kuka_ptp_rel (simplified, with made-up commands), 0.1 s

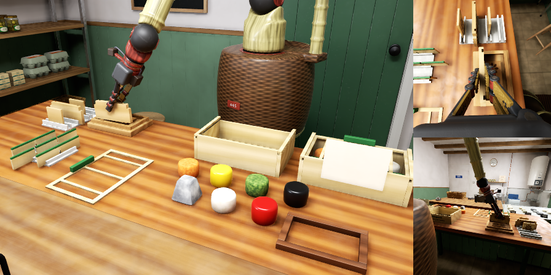R joints 8 10 66 73 -65 33 -58, 591 -212 89, 17 -52 -84, -95 -31 1, 11. Torso joints 352. Base. Camera 1177 797 472, -66 -63 -41, -69 72 0

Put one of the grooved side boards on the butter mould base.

PTP_REL {A1 0.01, A2 0.25, A3 -0.05, A4 -0.19, A5 -0.01, A6 0.00, A7 0.01}
GRIP(0.0)
